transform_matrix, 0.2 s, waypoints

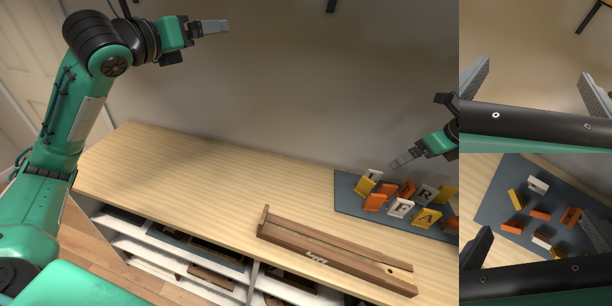R 708 -293 203, 31 18 -93, 62 -78 5, 110. L 577 259 494, 93 -35 -7, -31 -90 32, 110. Base. Camera 134 30 594, 70 27 -66, 35 -94 0
right matrix: 0.717 0.622 0.313 0.708 0.597 -0.781 0.185 -0.293 0.360 0.054 -0.932 0.203; gripper: 0.110
left matrix: 0.177 -0.309 0.934 0.577 0.278 -0.895 -0.349 0.259 0.944 0.321 -0.072 0.494; gripper: 0.110
base: 0.000 0.000 0.000

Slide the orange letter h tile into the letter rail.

right matrix: 0.763 0.583 0.280 0.726 0.570 -0.811 0.136 -0.304 0.307 0.056 -0.950 0.178
left matrix: 0.176 -0.310 0.934 0.577 0.278 -0.895 -0.349 0.259 0.944 0.321 -0.071 0.494
